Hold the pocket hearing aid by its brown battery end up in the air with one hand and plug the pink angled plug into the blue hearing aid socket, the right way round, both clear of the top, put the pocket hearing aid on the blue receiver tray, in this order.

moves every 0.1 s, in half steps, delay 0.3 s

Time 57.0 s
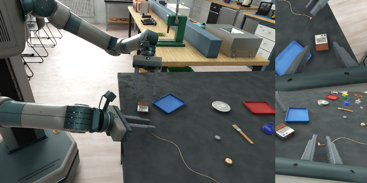C532 R519615373581544539543500410026e380586364 L513610416495575434400500508072e469592523

R494496500 L497496499
R492494501 L495496498
hold
L496496500
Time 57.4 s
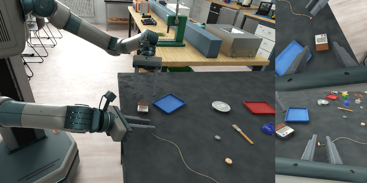C532 R519615373581544539543500410026e380586364 L513610416495575434400500508072e469592523

hold
R496496502
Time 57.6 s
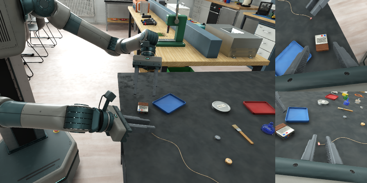C532 R518614373581544539543500410026e379586364 L513610416495575434400500508072e469592523

hold
R496496502500500500493
R499502503 L496506495
R502508506499500498493 L495520489500500500497
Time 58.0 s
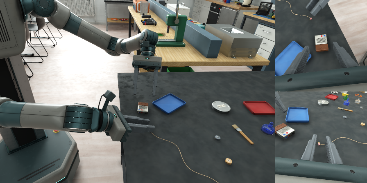C532 R518614373581544539543500410026e379586364 L513610416495575434400500508072e469592523

R505516507 L495534483
R505520507 L497542482498500501495
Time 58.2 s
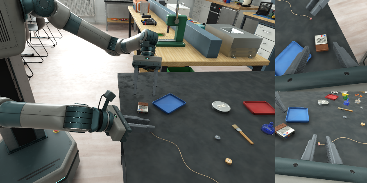C532 R518614373581544539543500410019e379586364 L513610416495575434400500508072e469592523

R504522505500502500500 L496542484
R502518504 L495536489
